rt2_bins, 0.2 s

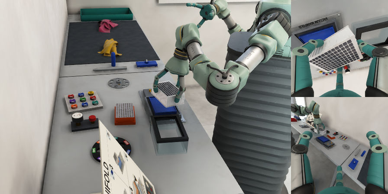R 397 -209 290, 38 92 -7, 87 -39 -30, 142, tips 0 -82 147, 71 41 147, -71 41 147. L 382 368 126, 18 18 -97, -72 70 0, 92, tips 0 55 147, 47 -26 147, -47 -26 146. Base. Camera 152 1350 683, 28 -82 -50, -94 -33 2

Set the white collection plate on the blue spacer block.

0 128 128 128 128 128 128 0 128 128 128 128 128 128 128 128 128 141 110 122 134 130 102 116 128 128 128 128 128 128 128 128 128 128 128 128
